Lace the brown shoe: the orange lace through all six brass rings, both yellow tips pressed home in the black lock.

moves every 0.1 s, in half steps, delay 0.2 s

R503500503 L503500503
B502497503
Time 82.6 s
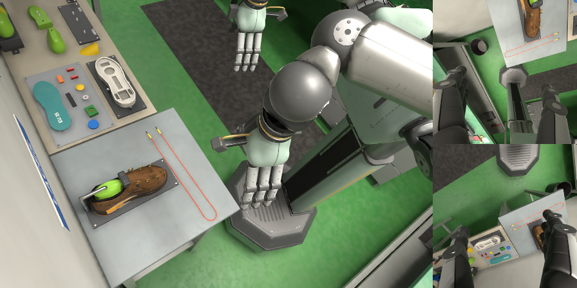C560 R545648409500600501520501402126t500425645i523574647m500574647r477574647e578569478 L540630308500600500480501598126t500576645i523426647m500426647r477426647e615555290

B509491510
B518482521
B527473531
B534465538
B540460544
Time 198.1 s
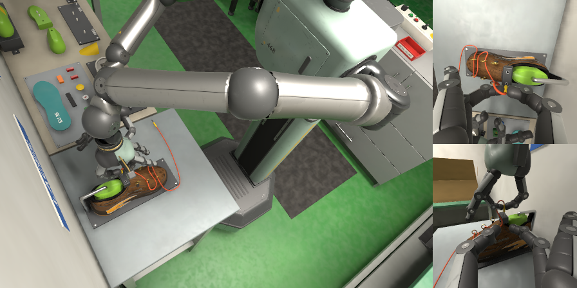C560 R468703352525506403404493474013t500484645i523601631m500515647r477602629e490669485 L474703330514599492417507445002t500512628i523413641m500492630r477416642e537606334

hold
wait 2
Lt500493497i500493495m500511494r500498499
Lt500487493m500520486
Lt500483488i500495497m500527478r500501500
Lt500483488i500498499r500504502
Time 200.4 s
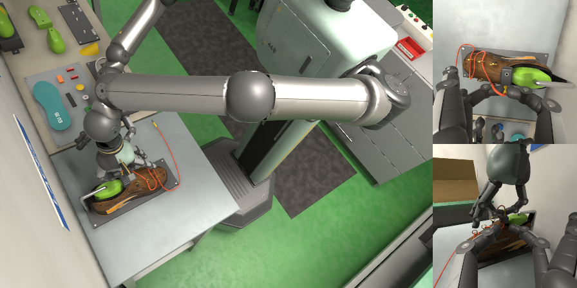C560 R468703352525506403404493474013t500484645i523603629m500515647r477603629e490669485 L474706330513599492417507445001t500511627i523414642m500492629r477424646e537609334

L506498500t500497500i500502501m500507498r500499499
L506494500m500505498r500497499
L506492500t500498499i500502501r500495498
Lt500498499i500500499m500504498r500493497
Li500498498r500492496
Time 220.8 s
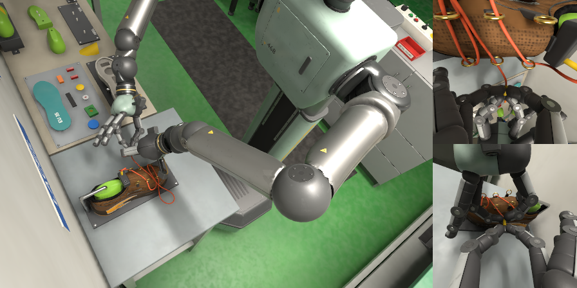C560 R475712358516544412424449460000t500490645i523594636m500508647r477594636e485654491 L477715351439578512426449457000t500511629i523405635m500493631r477406637e560615292

Li500501500r500505503
hold
Li500502501r500504503
Li500505503r500504502
hold
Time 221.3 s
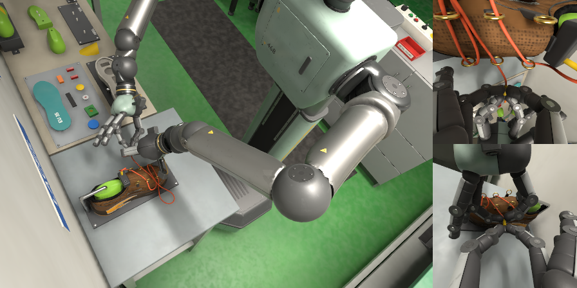C560 R475712358516544412424449460000t500490645i523594636m500508647r477594636e485654491 L477715351439578512426449457000t500511629i523409638m500493631r477411640e560615292

Li500505503r500501500
Ri500499501m500497499r500499501 Lr500501500
Rt500501500m500499500
Rt500499500i500500499m500501500r500500499
Ri500500499r500500499
Rt500498500i500501499m500501500r500501499
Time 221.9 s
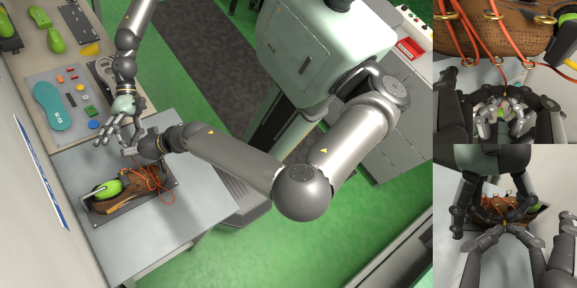C560 R475712358516544412424449460001t500490645i523593636m500509647r477593636e485654491 L477715351439578512426449457000t500511629i523415642m500493631r477416642e560615292

Rm500501500
Rt500496500m500503500
Rt500495500i500503498m500505500r500503498
Ri500505496r500505496
Ri500506495r500506495
Ri500505496m500501500r500505496
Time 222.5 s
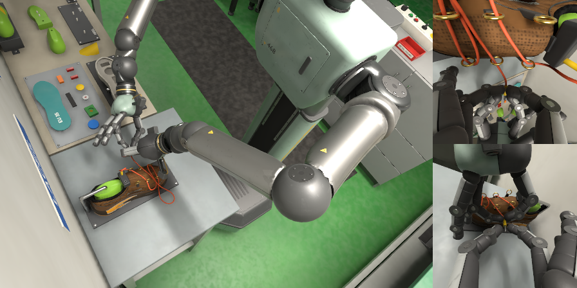C560 R475712358516544412424449460011t500485645i523596634m500514647r477596634e485654491 L477715351439578512426449457000t500511629i523415642m500493631r477416642e560615292

Ri500504497r500504497
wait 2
R503498501
R501498504 L503498497
R500496506 L505496496502500499500
R499494511 L506484494506500498500
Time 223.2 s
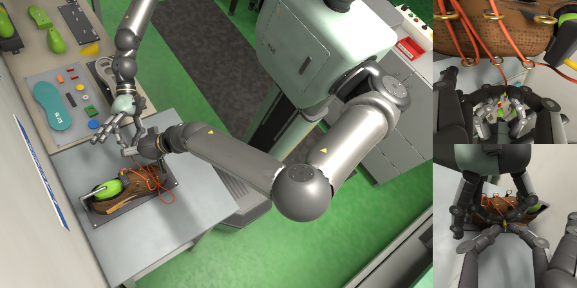C560 R475712358516544412424449460013t500484645i523602629m500515647r477602629e485654491 L477715351439578512426449457000t500511629i523415642m500493631r477416642e560615292

R498494513 L507470496511500496500
R498494513 L508452497519500494500e525476481
R499496509 L508436499525500492500e531468479
R499496504 L508420499527502493500
R501496504 L511414496527504497500
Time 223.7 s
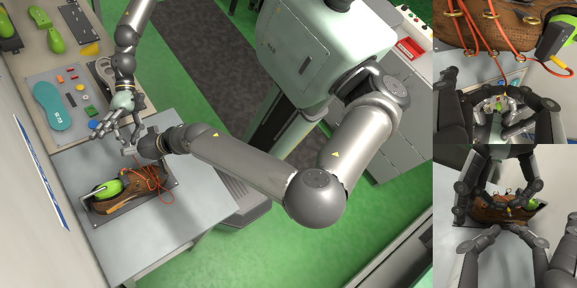C560 R474711361516544412424449460013t500484645i523602629m500515647r477602629e485653494 L478706351442579523424458450000t500511629i523415642m500493631r477416642e566610287

R499496504 L511402490527508506500
L512396485527510512500
R499498503 L513386483527512516500e578488461
R499496504 L515386482527512516500e572488469
L513384481527512518500e571496472
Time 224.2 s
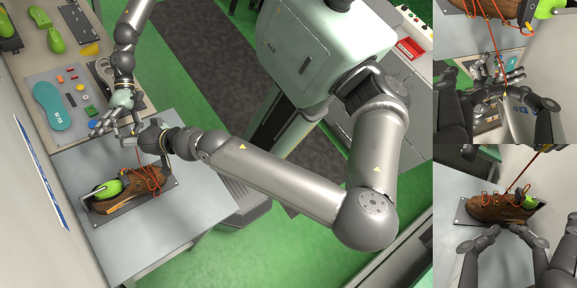C560 R473711362516544412424449460013t500484645i523602629m500515647r477602629e486652494 L481679348441567545422467447000t500511629i523415642m500493631r477416642e584605277

R499498504 L514396478525512517500e562502477
R499498504 L521422461520510514500
R499498504 L529456442513506508500
R501498504 L538502420
R499496504 L545536401500500500500
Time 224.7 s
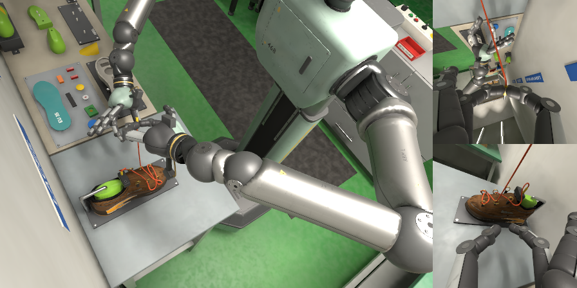C560 R472711364516544412423449460013t500484645i523602629m500515647r477602629e486651495 L485656339438549562422467447000t500511629i523415642m500493631r477416642e603606271

R499496504 L550554390495498497500e560518490
R499496503 L550558390494498496500e551514494
R501496502 L543564401494498496500e535514497
R502494499503502501500 L531578411492496494500e518520496
R510490486510506505500 L515594432489494493500e492526496
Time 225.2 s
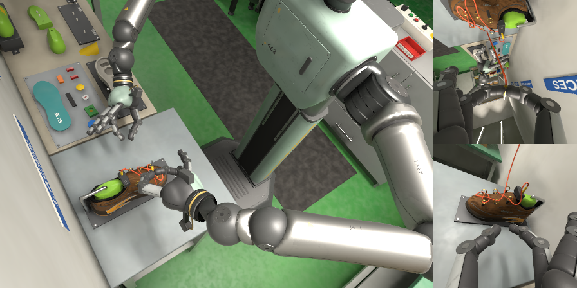C560 R472710364516544412424449460013t500484645i523602629m500515647r477602629e486651496 L497669312439552560422468447000t500511629i523415642m500493631r477416642e618611268

R517480469518510509500 L501608453489494493500e470524498
R526476453525514513500 L493618466487496492500
R532472445530518515500 L489616479483496493500
R533470442530520515500 L484600508475494494500
R535470440531520517500e455488386 L479584539468496494500
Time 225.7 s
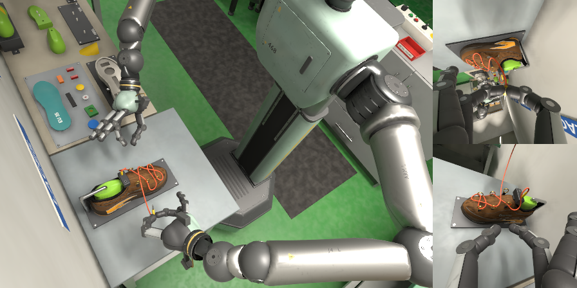C560 R477706355503561421424450459013t500484645i523602629m500515647r477602629e481650487 L497699298440562551421467448000t500511629i523415642m500493631r477416642e611618268

R535472442531518517500 L474560561469498496500e433504514
R532476445529516516500 L473542570474498498500
R528492451521512512500 L477526565485498499500
R528510457515508508500 L480518560493498498500
R517522469 L484508546
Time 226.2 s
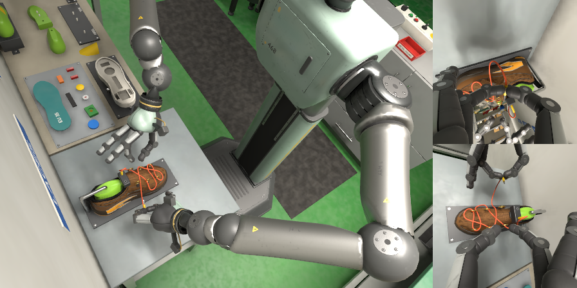C560 R484701340482577439425449458013t500484645i523602629m500515647r477602629e473646455 L491716312441574534421458455000t500511629i523415642m500493631r477416642e596621271

R508526478503502501500 L487504536
R499526485 L489500525t500497499m500507496
R497520491 L494498513e485496505
R496512493 L497498505
R499506496 Lt500496497m500505497
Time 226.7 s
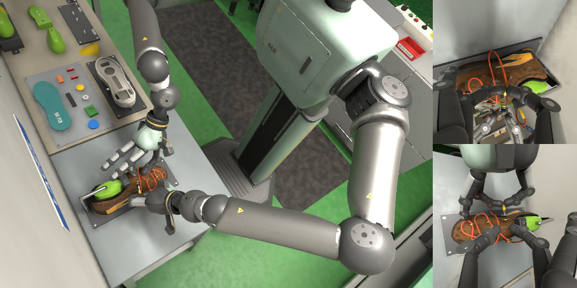C560 R486707333480579442424450458013t500484645i523602629m500515647r477602629e474649445 L487718320442574532421458455000t500511630i523415642m500494631r477416642e589622273

hold
R501500502
hold
hold
hold
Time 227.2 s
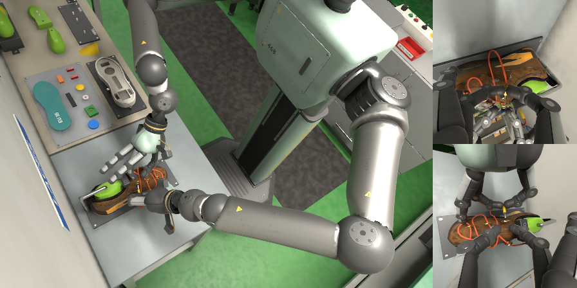C560 R485708333480579442424450458013t500484645i523602629m500515647r477602629e474650445 L487717320442574533421458455000t500511630i523415642m500494631r477416642e589622273

hold
hold
R501496504
L501498504
hold
hold
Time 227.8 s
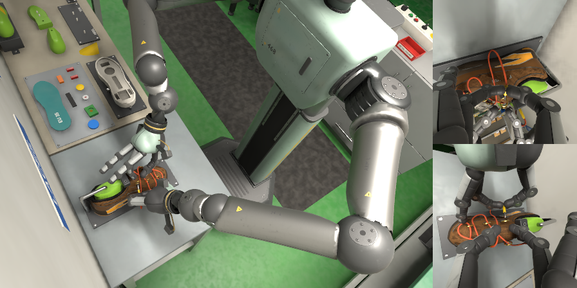C560 R485708333480579442424450458013t500484645i523602629m500515647r477602629e474649445 L487718320442574533421458455000t500511630i523415642m500494631r477416642e589622273

hold
L501498504499502498500
L501496508499506498500
L498492511501506496500
L496492514504506494500
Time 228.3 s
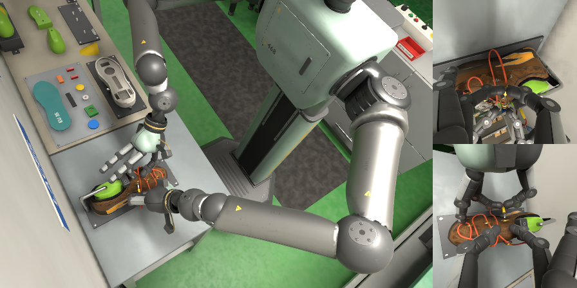C560 R485708333480579442424450458013t500484645i523602629m500515647r477602629e474649445 L487717321443575534420458457000t500511630i523415642m500493631r477416642e588621273

L496492514508504497500
L499494515508502499500
R501502497503500501500 L498494513510502505500
R501504496 L498494511513504513500
R500504494503500501500 L499496509512504517500
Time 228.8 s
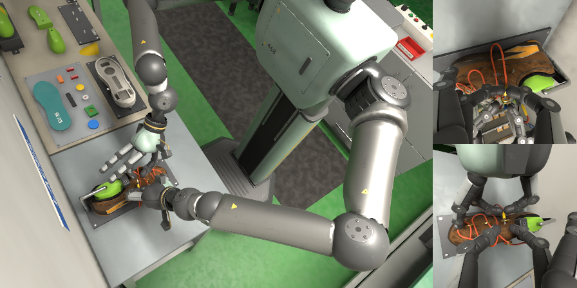C560 R485708333479579443424450458013t500484645i523602629m500515647r477602629e474649445 L486716325445573540418462457000t500511630i523415642m500493631r477416642e587622274

R500504494503500503500 L500496506511506520500
L500498506508508518500
L499498504507508515500
L499498504505504509500
hold
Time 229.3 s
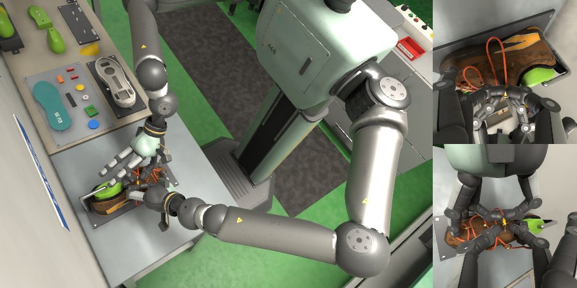C560 R485710331478580444425450457013t500484645i523602629m500515647r477602629e474649442 L485715326438560550422454458000t500511630i523415642m500493631r477416642e592629272

hold
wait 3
Rt500504500m500495500
R503496501t500506500m500494500
Rm500494500
Rt500506500m500493500
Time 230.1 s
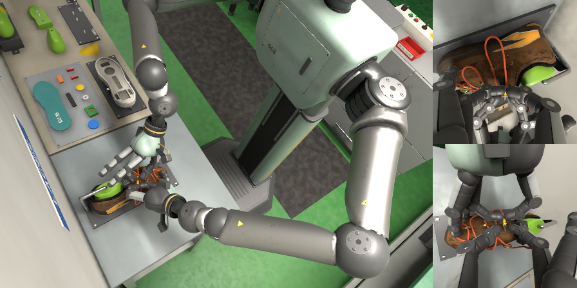C560 R485709331478580444425450457008t500486645i523602629m500512647r477602629e474649442 L485715326437558551422454457000t500511630i523415642m500494631r477416642e592630272

Rt500506500m500494500
Rt500502499m500497498
Rt500502498i500497503m500495497r500497503
Ri500494505r500494505
hold
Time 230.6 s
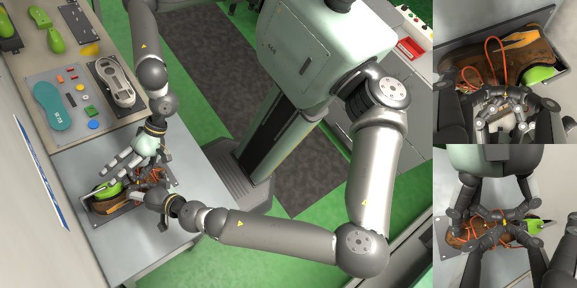C560 R485709331478580444425450457001t500490645i523602630m500508647r477602630e474649442 L485715326437558551422454457000t500511630i523415642m500494631r477416642e592630272

R501498504i500497503r500497503
Ri500496503m500496498r500496503
hold
Ri500498501r500498501
Ri500498501r500498501
hold
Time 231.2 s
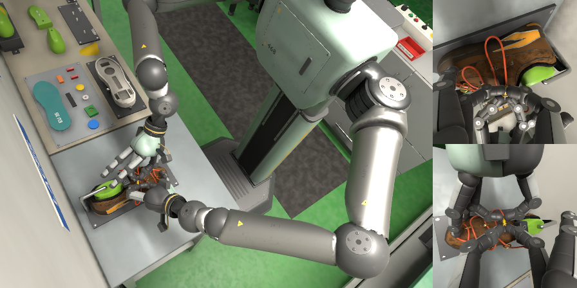C560 R485709331478580444425450457000t500490645i523594636m500508647r477594636e474649442 L485715326437558551422454457000t500511629i523415642m500494631r477416642e592630272

hold
Lt500498499m500503499
Lt500500501m500501500
Lt500501500m500499500
hold
Lt500502500m500498500
Lt500503500m500498500
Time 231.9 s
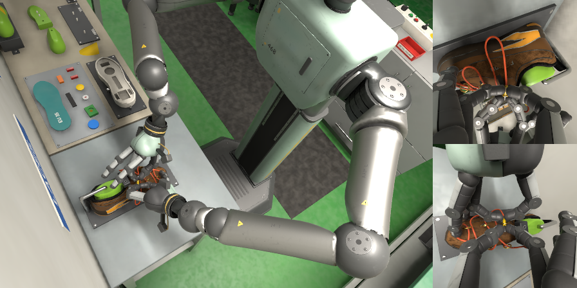C560 R485709331478580444425450457000t500490645i523593636m500508647r477593636e474649442 L485715326437558551422454457001t500511629i523415642m500493631r477416642e592630272

Lt500507500i500499499m500494500r500499499
Lt500509500i500491494m500493500r500491494
Lt500508500i500487491r500487492
Lt500506500i500486490r500487491
Lt500499500r500490493
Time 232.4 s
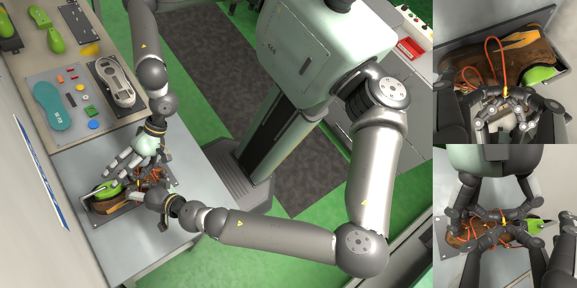C560 R485709331478580444425450457000t500490644i523593636m500508647r477593636e474649442 L485715326437558551422454457014t500518629i523409638m500486631r477409637e592630272

Lt500497500i500494495r500494495
Li500496497r500496497
Lr500497498
R501498504 L503498501
R502494506 L504496499
R501492510 L509490497
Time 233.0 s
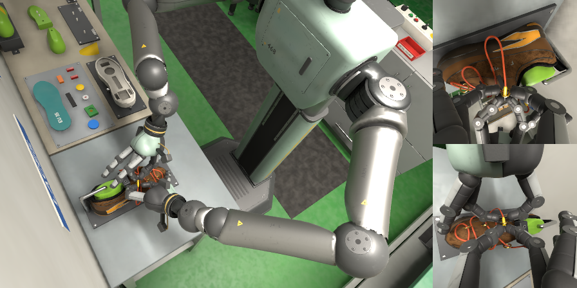C560 R485709331478580444425450457000t500490644i523593636m500508647r477593636e474649442 L485715326437558551422454457014t500517629i523397629m500485631r477397629e592630272

R499488515e495488510 L513486494
R498484520499500498500 L515480493503502501500
R497482522501498496500 L518470496507502502500
R492482526502496493500 L520460497511502502500
R484476529502494487500 L520454497515504501500
